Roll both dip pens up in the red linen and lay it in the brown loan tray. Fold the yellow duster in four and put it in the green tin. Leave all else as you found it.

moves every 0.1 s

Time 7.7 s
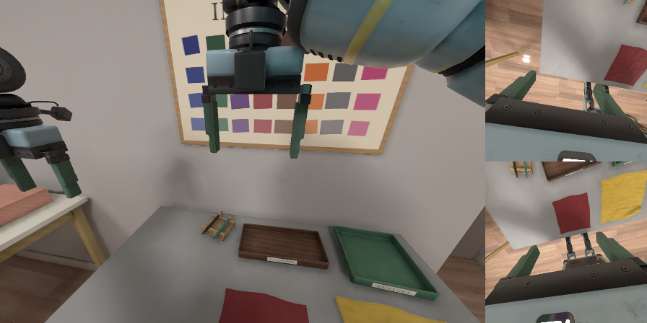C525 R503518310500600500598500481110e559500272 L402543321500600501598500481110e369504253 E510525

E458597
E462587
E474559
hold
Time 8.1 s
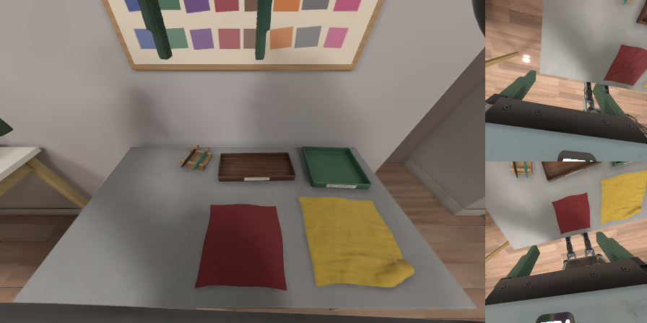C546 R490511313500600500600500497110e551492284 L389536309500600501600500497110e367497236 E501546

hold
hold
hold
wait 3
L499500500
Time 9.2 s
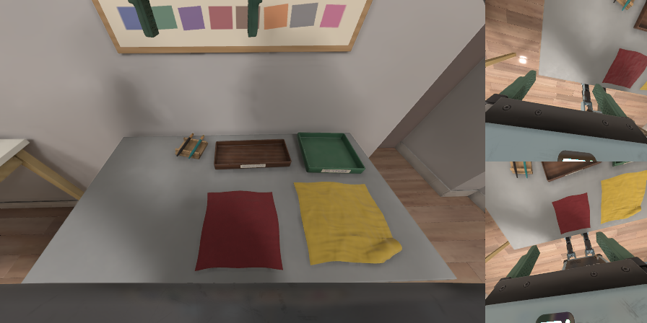C548 R488510313500600500600500499110e550492286 L383537308503600504600497502110e365499232 E500549

L480510504506495496500e490516490
L477514505506494494500e489520490
L474518506507494494500e488524490
L473522508508494494500e487528490
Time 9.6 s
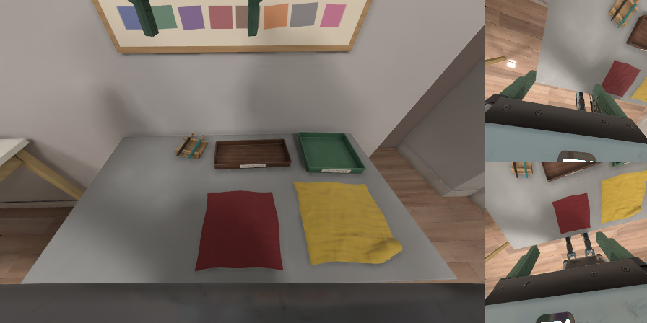C548 R488510313500600500600500499110e550491286 L373544310511598515599488510110e360507228 E500549

L474526510508494493500e487531492
L476531512508495493500e487536495
L479536515508495493500e489538498
L483540520508496492500e491540502
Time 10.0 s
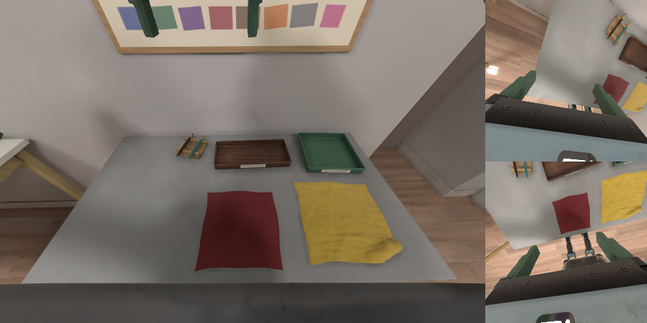C548 R488510313500600500600500499110e551491286 L362558316520594527595475515110e355522226 E500549

L490543524508497493500e493542507
L497545528508498494500e495542512
L506546533508500494500e499543518
L515545539508502495500e502541524
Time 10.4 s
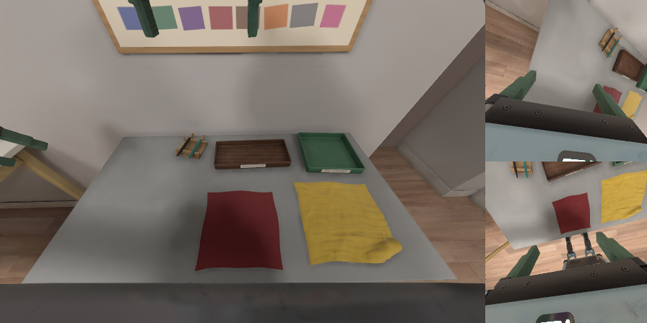C548 R488510313500600500600500499110e551492286 L363578329530588538592463513110e353541231 E500549

L524543543508504497500e506538529
L533540545506505498500e510534534
L542542541502505499500e513529538
L549541537498505500500e517525542
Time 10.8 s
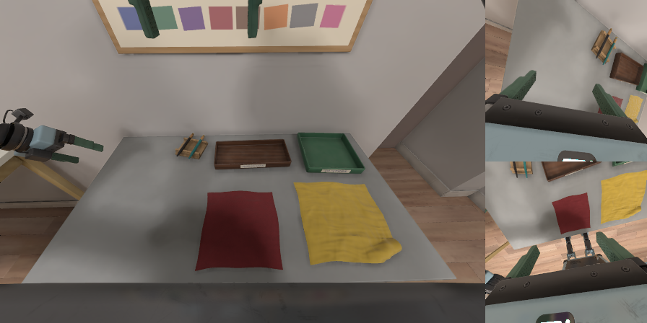C548 R488510314500600500600500499110e551492286 L376595345535584541592460505110e358557246 E500549

L552537534496505502500e520520542
L556532532496506504500e524516545
L557525530497506506500e526511544
L556518528498506508500e528505542
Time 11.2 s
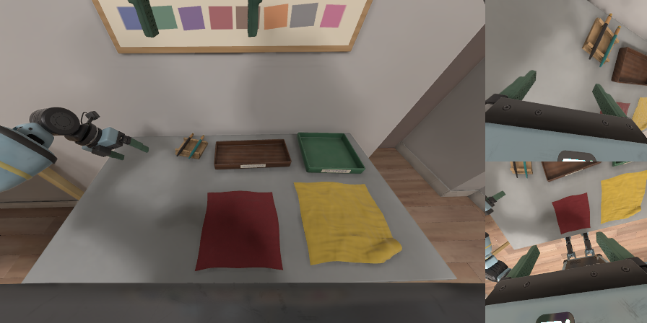C548 R488510313500600500600500499110e550491286 L403610361532589532594466498110e368564265 E500549

L554513526499507510500e529500541
L551507525500508510500e530496538
L547503522501507511500e530494534
L543498520503506511500e529490531
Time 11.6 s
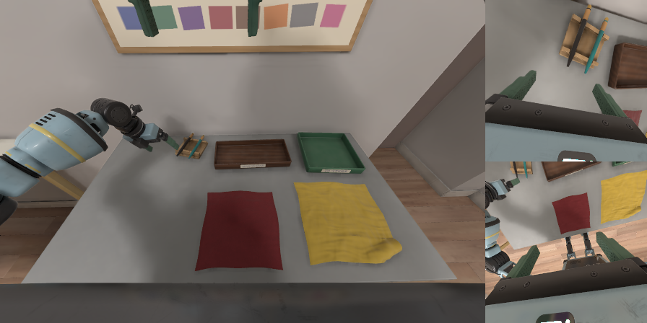C548 R488510313500600500600500499110e550491286 L423612370523593530597480488110e382562282 E500549

L538496518504506511500e527489526
L534494516504506510500e525488523
L529493514504505510500e523488519
L523492512504504509500e520489516
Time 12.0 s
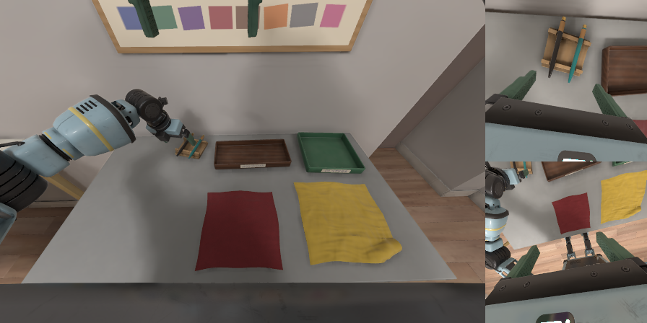C548 R488510313500600500600500499110e550492286 L439610377510593534598498478110e393558292 E500549

L520491510504503507500e517490512
L515494508503502506500e514493509
L511494506503502504500e510494507
L506498503502501503500e506496504
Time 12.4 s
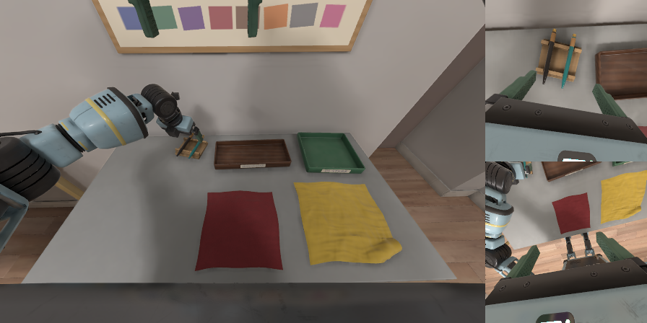C548 R488510313500600500600500499110e550492286 L445607380504592538597506475110e399554296 E500549

L503498502
hold
hold
hold
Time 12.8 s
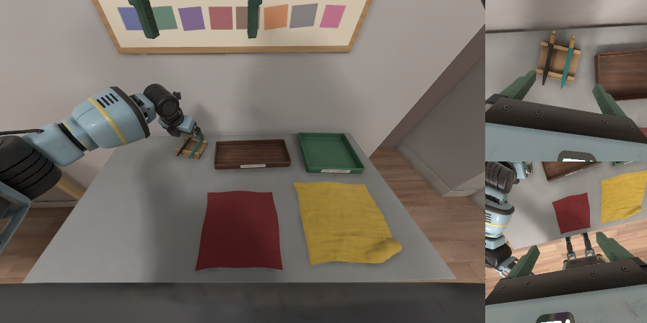C548 R488510314500600500600500499110e551492286 L446607381503592539596508475110e400554297 E500549

L500501500500500500460
L500505502500500500460
L501510505500501500460
L502517509499501500460
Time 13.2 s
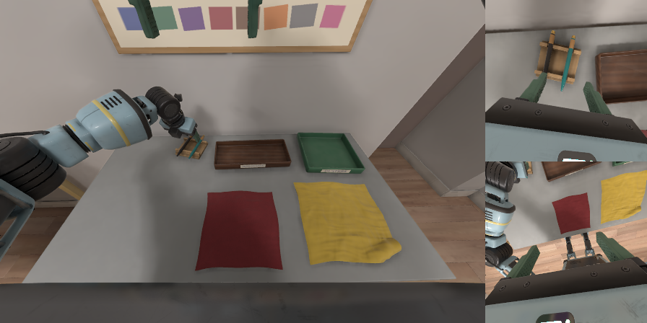C548 R488510314500600500600500499110e551492286 L446609382503592539596508474071e401555297 E500549

L502522512500500500465
L502525513500500500500
L503526514
L503525514500501500500
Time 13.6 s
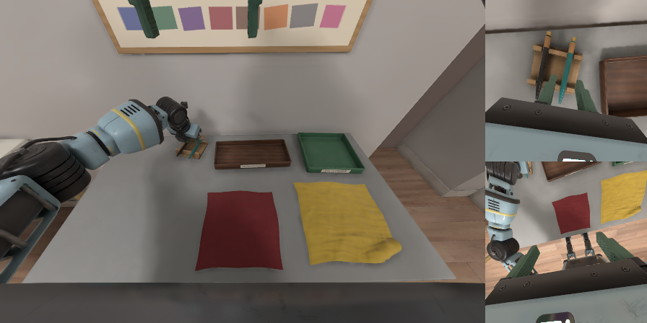C548 R488510314500600500600500499110e551492286 L447621388503592538596508474036e409560299 E500549

L502525512
L501522511
L501521510
L501516507
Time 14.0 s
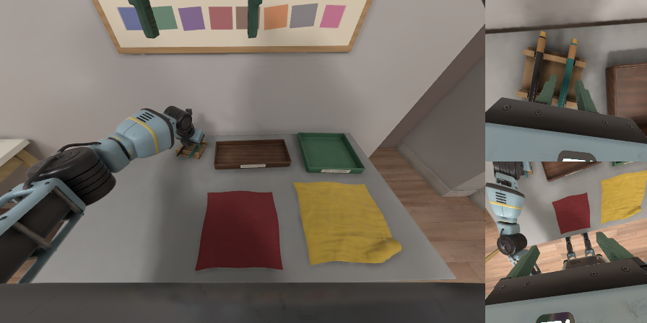C548 R488510314500600500600500499110e551492286 L448630392503592538596508473036e418564301 E500549

L500510504
L500505502
L500502501
hold
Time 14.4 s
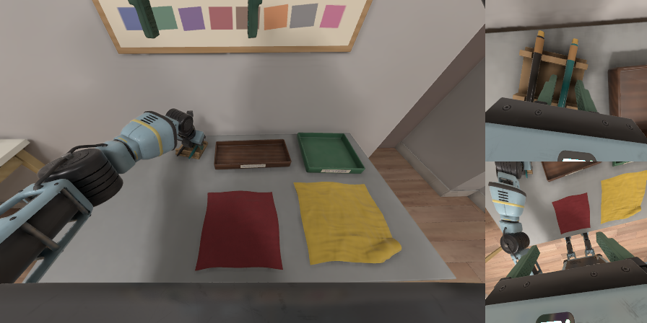C548 R488510314500600500600500499110e551492286 L448633393503592538596508473037e422565301 E500549

L500500500500500500473
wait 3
L500500500500500500496
hold
L500500500500500500496
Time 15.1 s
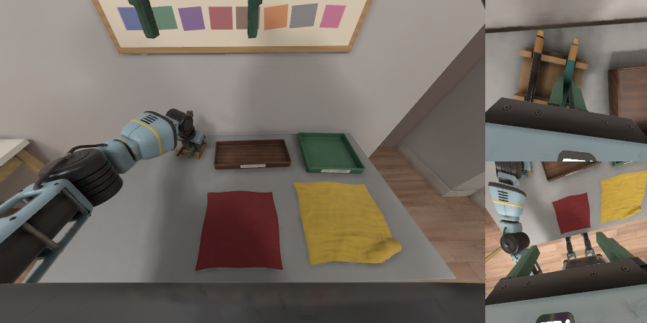C548 R488510314500600500600500499110e551492286 L448633393503592538596508473012e422565301 E500549

hold
hold
R506507498500503500460e512499501 L500493500
R514517496500508500460e526498502 L501485497500501500500
R524527493500513501460e541503505 L506476488500505500500e473488497
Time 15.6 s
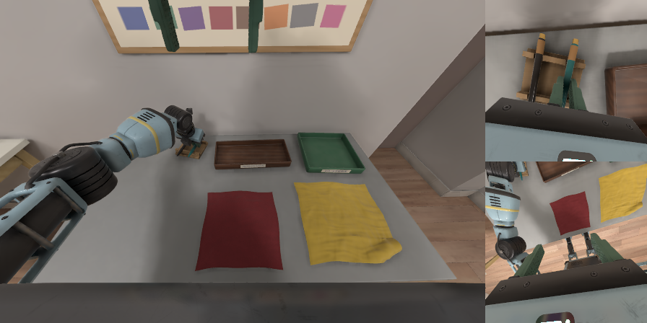C548 R492515312500600500600500491083e556491286 L448628392504592538596508472012e419564301 E500549

R531536490499517501460e549509508 L512471476500510499500e463486494
R534541489499519501464 L517474464499514499500
R534541489499520500500 L522482455498517499500
R534542488499520500500 L526492448498519499500
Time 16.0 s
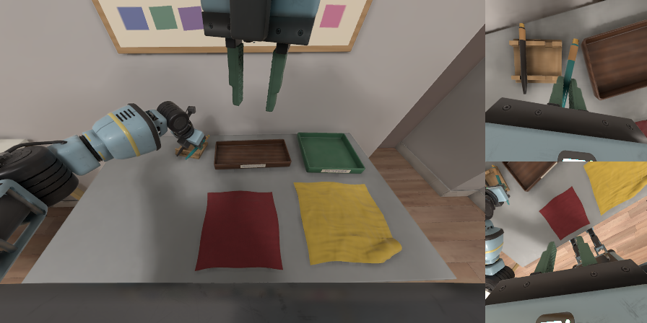C548 R506533307499600500593501463040e577496288 L456619376513592536587507452012e403560297 E500549

R535542488499520500500 L528498444499520499500
R536542488499519501500e543514494 L529501443499520499500e478501488
R536542489499519501500e542518493 L529501443498520499500e483500490
R535542489499520500500e539523493 L529500443498521499500e488501492
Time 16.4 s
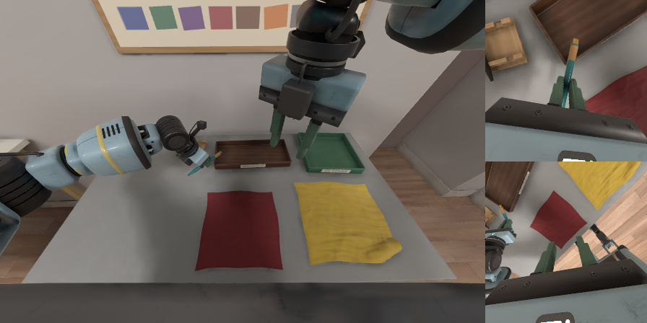C548 R522551302497600499578502438040e596503286 L468618351523593529570505429012e393560292 E500549

R535543488499520500500e538523491 L529501442498521499500e491503493
R535543488499520500500e538521487 L529501442498520499500e494503495
R535542489499520501500e536521484 L529500443499520499500e498504497
R536542489499520501500e535523482 L528501443499520499500e501505499
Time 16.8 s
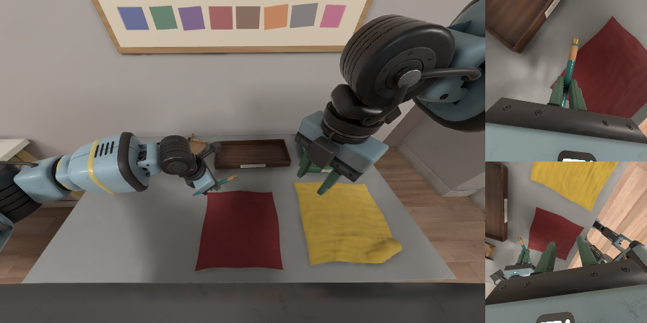C548 R537570297496600499556502417040e612513280 L480619327532593520545503411012e391562289 E500549

R536542488499520500500e534523480 L528501444498520499500e504505502
R535543488499520500500 L528501443498520499500e509506504
R535542489499520500500 L527502444499519499500e512507506
R535542489500520500500 L525509448499519499500
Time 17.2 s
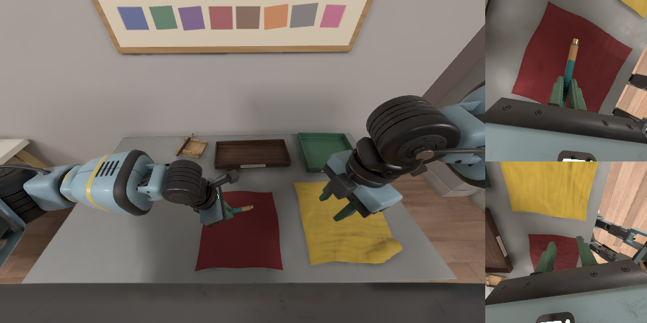C548 R552588292495600499528501404040e626524270 L492619302537592508518501402012e394564291 E500549

R535542489500519500500 L522519455498518500500
R533539489499518500500 L516526468499514499500
R530535490499517500500 L509530481499509499500
R521525493500512500500 L504526491
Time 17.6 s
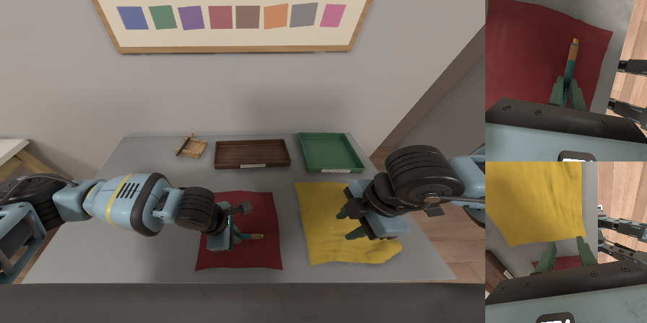C548 R566605287494600500501500400040e637535256 L497631289539592499499499400012e399572291 E500549

R511514496500506500500 L501518497500501500500
R504505499500503500500 L500509500
hold
R500500500
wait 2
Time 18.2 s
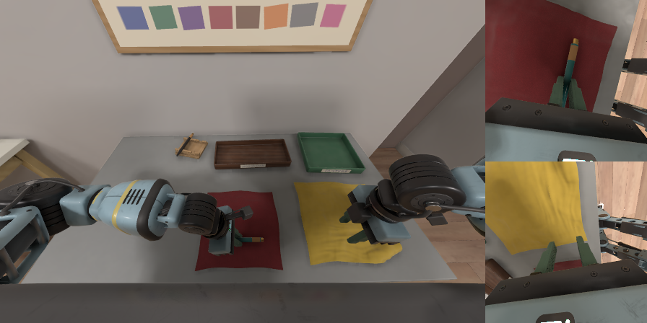C548 R568607287494600500497500400040e639538253 L498634289538592499499500400012e400574290 E500549

L500502501
L500504501
L500505500
L500506500
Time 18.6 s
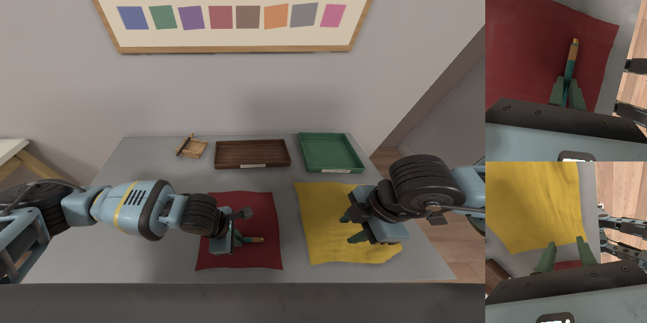C548 R568607287494600500498500400040e639538253 L498635289539592500499500400012e400575290 E500549

L500500500
hold
hold
hold
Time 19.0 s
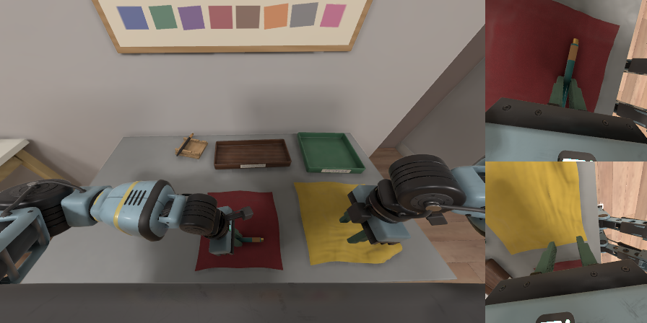C548 R568607287494600500498500400040e639538253 L498635289538592500499500400012e400575290 E500549

hold
hold
L500500500500500500510
L500500500500500500506
L499498500
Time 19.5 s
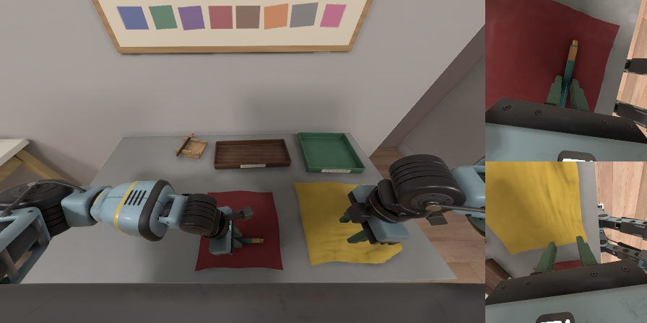C548 R568607287494600500498500400040e639538253 L498635289538592500499500400018e400575290 E500549

L499494501
L498487503500499500500
L494475510500494500500
L488465518501489501500
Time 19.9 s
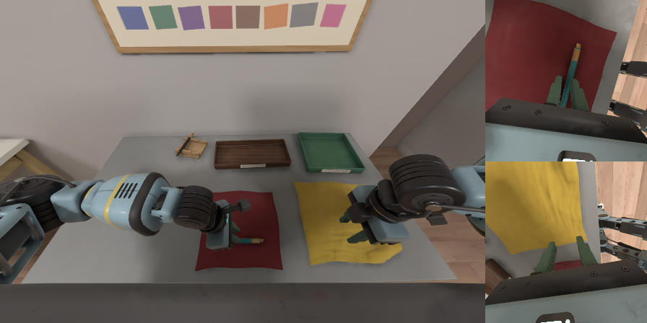C548 R568607287494600500498500400040e639538253 L496627292538592502505500400018e398572290 E500549

L481466530501485501500
L475474540501483501518
L470485549501481501500e481483493
L467494554501481501500e483487492
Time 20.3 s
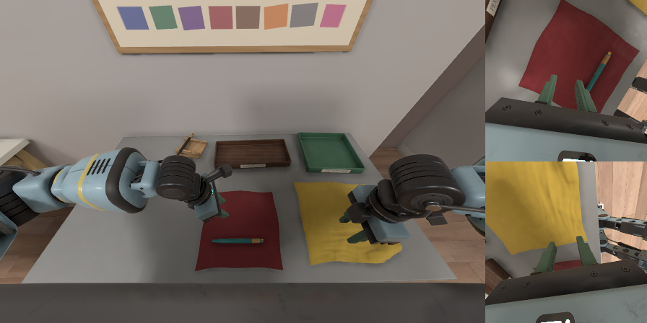C548 R568607287494600500498500400040e639538253 L485617311535593513531502405036e391564289 E500549

L465499556501481501500e486491493
L465501555501481501500
L465500556502480501500
L466500555502481502500
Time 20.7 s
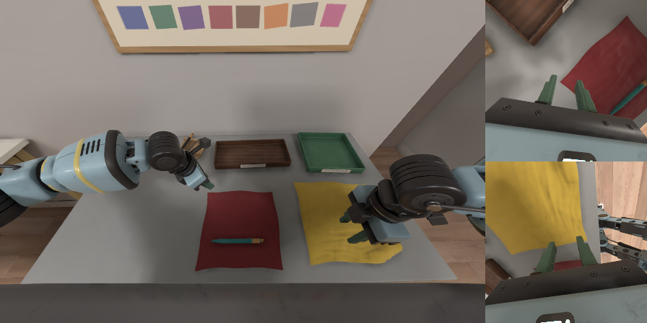C548 R568607286494600500498500400040e639538253 L471617332529593523554504416036e386561286 E500549

L465500555502481502500
L465500555502481501500e505495505
L465500555501480501500e508495507
L466499555501481501500e513496510
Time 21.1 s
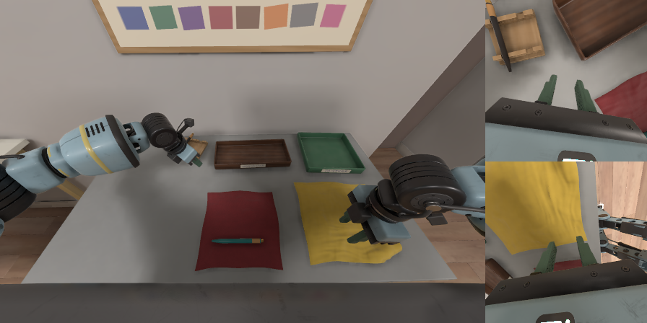C548 R568607287494600500498500400040e639538253 L454618360518593532578506438036e388560288 E500549

L466500555502481502500e517498512
L466500555502481502500e521498514
L467503552502481501500e526499516
L470505549502483501500
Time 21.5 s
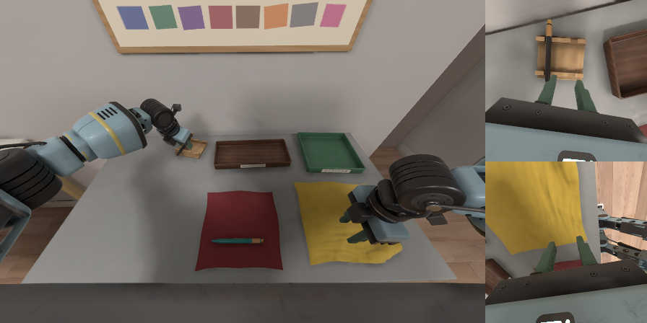C548 R568607287494600500498500400040e639538253 L440618383506593537592509463036e398559294 E500549

L476507539502486501500
L484509526501490501500
L492506514501495501500
hold
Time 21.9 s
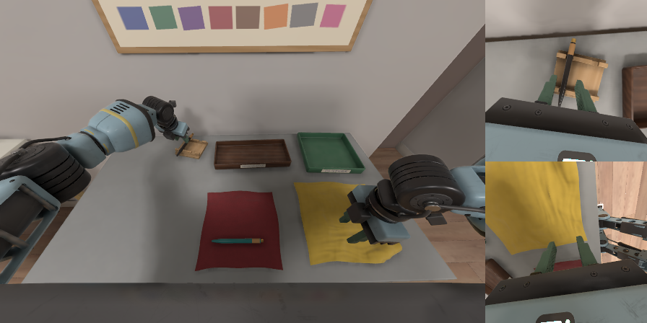C548 R568607287494600500498500400040e639538253 L433621393501592538596510474036e409560299 E500549

hold
hold
L501501500
hold
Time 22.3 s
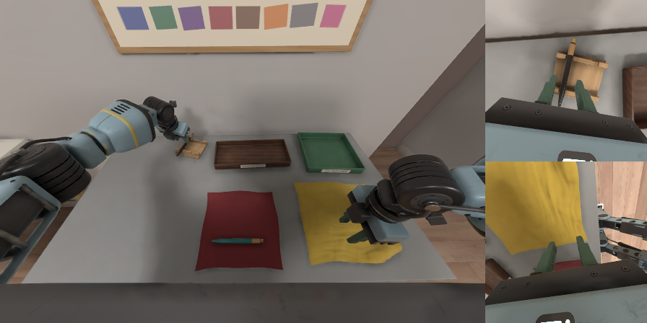C548 R568607287494600500498500400040e639538253 L434621393501592539596510474036e409560299 E500549

hold
L501500500
hold
hold
hold
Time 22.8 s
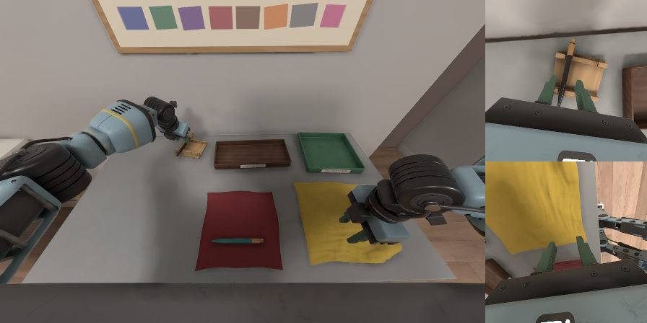C548 R568607287494600500498500400040e639538253 L434621393501592539596510474036e409560299 E500549

L500503502
L500507504500501501500
L501512506500502502500
L500514507
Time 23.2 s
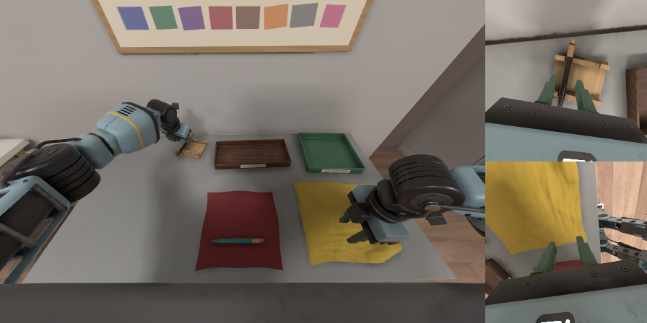C548 R568607287494600500498500400040e639538253 L434625395500592539595512472036e412561300 E500549

L500516507500501500500
L500516507
L500513506
L500508504
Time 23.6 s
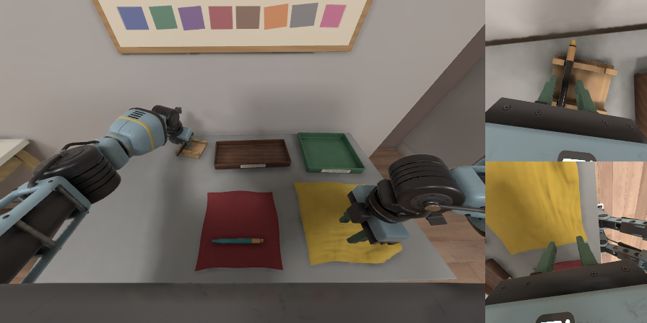C548 R568607287494600500498500400040e639538253 L434631397500592539595512472036e421564301 E500549

hold
hold
L500500500
L500500500500500500473
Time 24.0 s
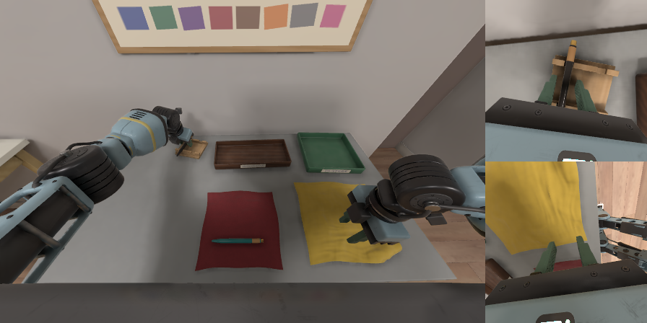C548 R568607287494600500498500400040e639538253 L434632397500592539595512472036e423564302 E500549

hold
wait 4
L500500500500500500496
hold
L499499500
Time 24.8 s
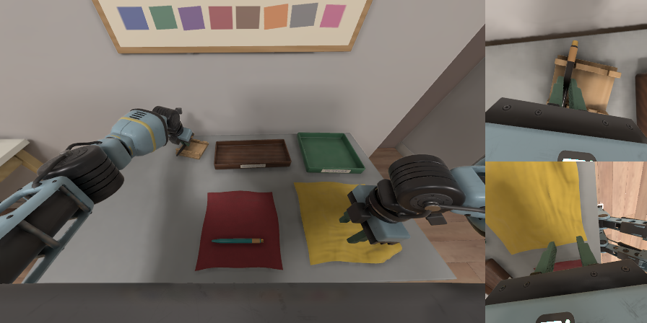C548 R568607287494600500498500400040e639538253 L434632397500592539595512472012e423564302 E500549

hold
hold
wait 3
L501493499
L502486497500501500500
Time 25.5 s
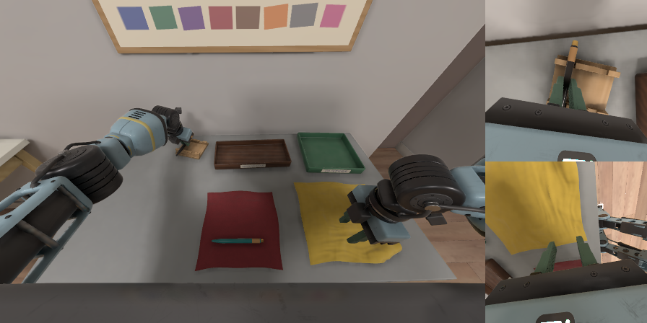C548 R568607287494600500498500400040e639538253 L434630397500592539595512472012e421563301 E500549

L505479491500504500500
L509476483499506500500
L514477474499509500500e461490489
L520484464499512499500e460492486
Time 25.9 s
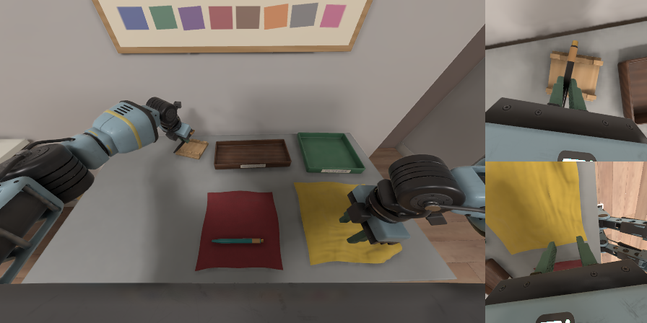C548 R568607287494600500498500400040e639538253 L438621390503592539592512463012e407560298 E500549

L525490455498515499500
L529494450498516499500
L532499446498517499500
L533501444498518498500
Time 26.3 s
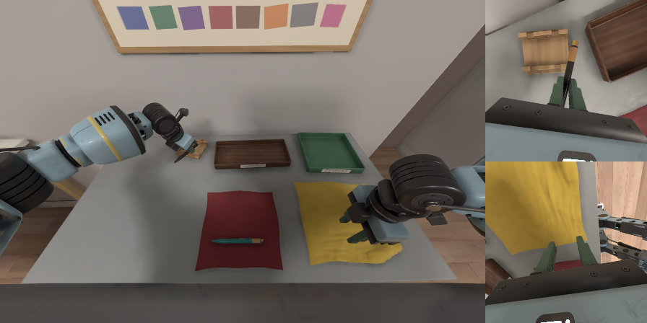C548 R568607287494600500498500400040e639538253 L450617369513593535582510443012e393559291 E500549

L533501444498518498500e483500488
L533501444498517499500
L533501444498517499500
L533502443497518499500
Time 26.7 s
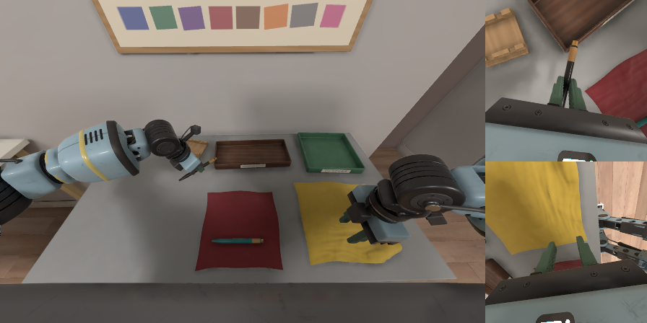C548 R568607287494600500498500400040e639538253 L463618345523593529565508424012e387560287 E500549

L533501443497518499500
L533501443498518499500e501502501
L532501444498518499500
L532500445498517499500
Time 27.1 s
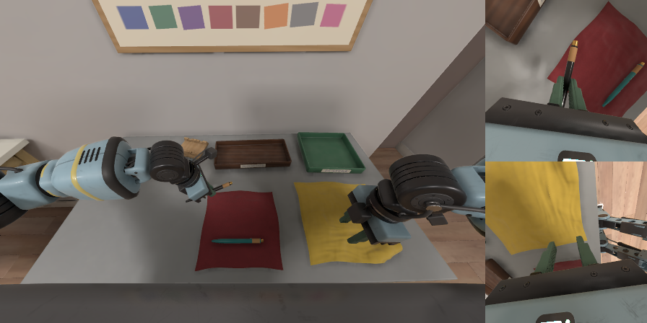C548 R568607286494600500498500400040e639538253 L477617320530593519542505409012e387562287 E500549

L532500444498517499500
L532501444498517498500
L531504446498517499500e520509510
L527514452499517499500e522512509
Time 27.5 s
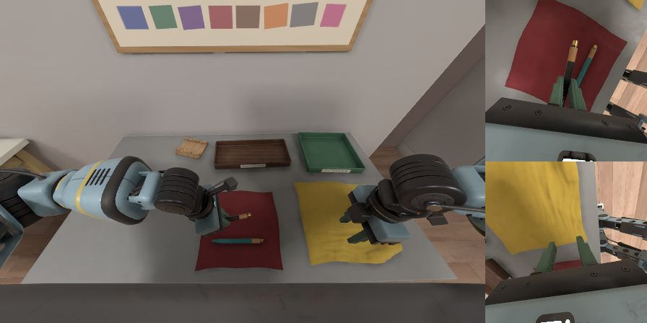C548 R568607287494600500498500400040e639538253 L490618296535593508518502402012e394566290 E500549

L523523460499516499500
L516532473498512499500
L509533485499507499500
L503527494
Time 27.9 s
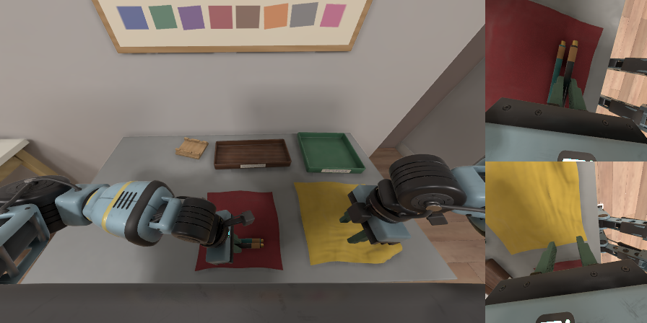C548 R568607286494600500498500400040e639538253 L497631283537593500500500400012e400574290 E500549

L501517498500501500500
hold
L500502500
hold
hold
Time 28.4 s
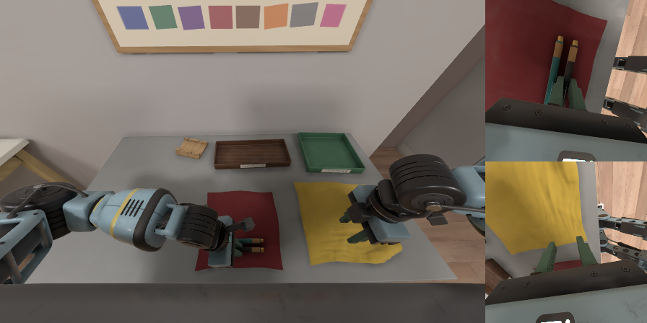C548 R568607286494600500498500400040e639538253 L498635282537593500499500400012e401577289 E500549

L500499500500500500510
R499501500 L500498501500500500506
R490504499500500501500 L500494501
R479509498 L497491500
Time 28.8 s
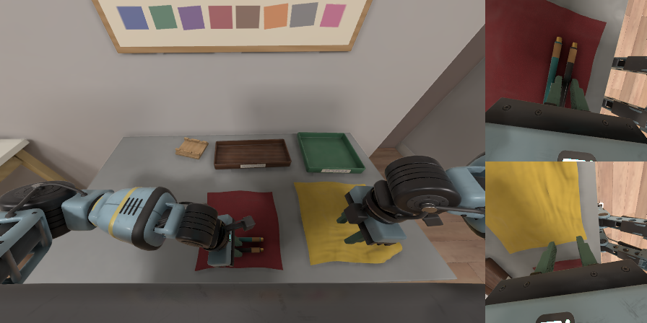C548 R565608286493600500497500400040e638538254 L498633283537593500499500400018e401576290 E500549

R465516498500500502500 L491485500500500502500
R454523497500499503490 L483481501500500505500
R449526497500499504500e465512548 L475484503500500507500
R448527496500500504500e460515546 L469490502500500509512
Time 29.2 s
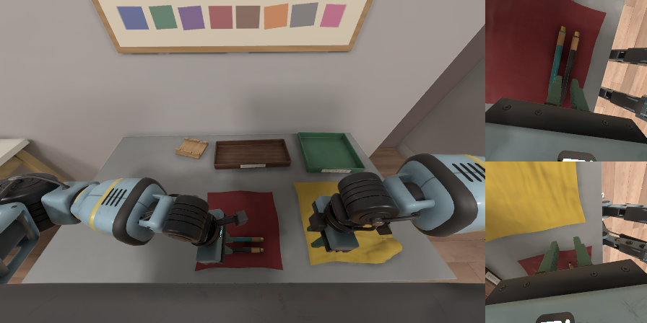C548 R545618285489599500498499400030e627542273 L489627284530596500499500400018e397571290 E500549

R447526496501500504500e458520542 L465496502500500509500
R449523496501499504500e458522535 L466501502499500509500
R460516497500499504500e466517524 L473502502499500507500
R472509498500500503500 L482502502500500505500
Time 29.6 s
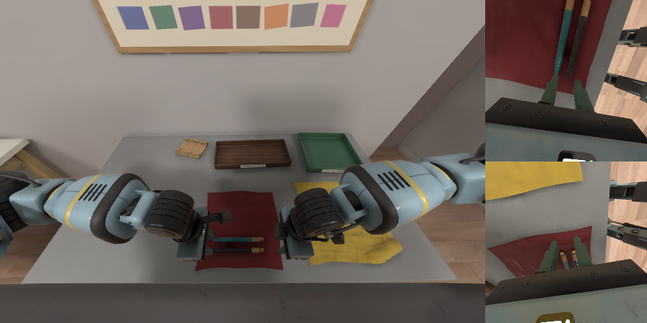C548 R527626284484599500499500400030e610550288 L477626284520598500499500400030e390565288 E500549

R486504499 L491502500
hold
hold
hold
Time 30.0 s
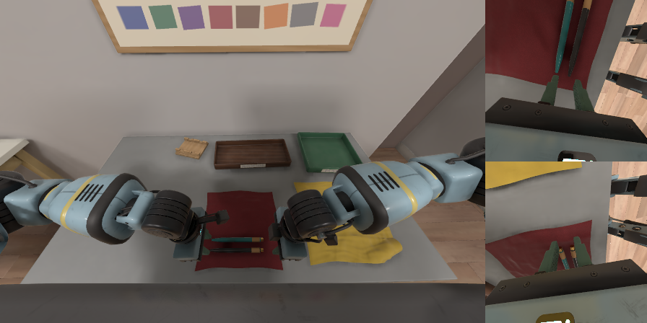C548 R523627284483599500499500400030e606551290 L475627284517599500499500400030e389565287 E500549

hold
B499500500
B491501500
L500500500 B478503500
B469504500
